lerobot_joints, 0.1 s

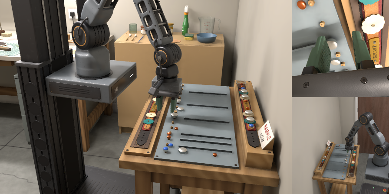R joints 21 29 123 -1 29 -111, 410 -136 54, 0 -1 -100, -100 0 0, 37. Torso joints 526. Base. Camera 654 -1089 528, -29 87 -41, 95 32 -1
{"j1.pos": 21.1, "j2.pos": 28.5, "j3.pos": 122.6, "j4.pos": -0.6, "j5.pos": 28.9, "j6.pos": -110.7, "grip.pos": 40, "t1.pos": 525.6, "forward.pos": 0.0, "left.pos": 0.0, "turn_left.pos": 0.0}

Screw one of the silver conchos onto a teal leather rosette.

{"j1.pos": 17.3, "j2.pos": 30.6, "j3.pos": 119.8, "j4.pos": 0.4, "j5.pos": 29.7, "j6.pos": -96.2, "grip.pos": 40, "t1.pos": 525.6, "forward.pos": 0.1, "left.pos": 0.0, "turn_left.pos": 0.0}
